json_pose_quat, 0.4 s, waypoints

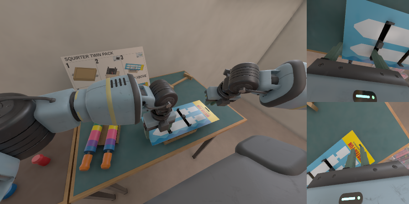R 436 -423 103, 36 -18 -92, -43 -90 1, 14. L 411 -132 60, 0 3 -100, -1 -100 -3, 87. Base. Head -22 45. Camera 215 -31 464, 65 -27 -71, -38 -93 0
{"right": {"position": [0.436, -0.423, 0.103], "rotation": [0.049, 0.955, -0.213, 0.200], "gripper": 0.014}, "left": {"position": [0.411, -0.132, 0.060], "rotation": [0.017, -1.000, 0.003, 0.003], "gripper": 0.087}, "base": [0.000, 0.000, 0.000], "head": [-0.390, 0.790]}

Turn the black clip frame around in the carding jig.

{"right": {"position": [0.436, -0.423, 0.128], "rotation": [0.049, 0.955, -0.213, 0.199]}, "left": {"position": [0.411, -0.132, 0.080], "rotation": [0.003, -1.000, 0.003, 0.004], "gripper": 0.084}}
